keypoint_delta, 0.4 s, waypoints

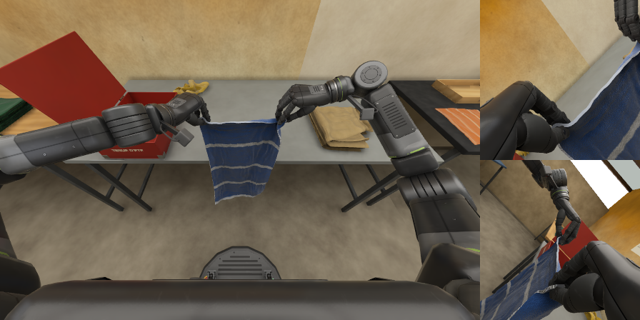R 130 323 398, -50 86 10, -86 -49 -13, 0, tips 15 41 125, 22 51 126, 4 51 127, -12 47 122, -28 49 109. L -109 322 396, 23 87 44, -39 49 -78, 0, tips 14 -43 124, 22 -53 126, 5 -55 127, -13 -47 121, -28 -49 110. Base. Head 0 52. Camera 600, 0 80 60, 100 0 0

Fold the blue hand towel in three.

R488572499525508509523513507t507542475i496474487m502485491r500501500l500501500 L508571515483510477483515480t506461477i497526487m500517491r500500500l500500500 B500500500 E500500
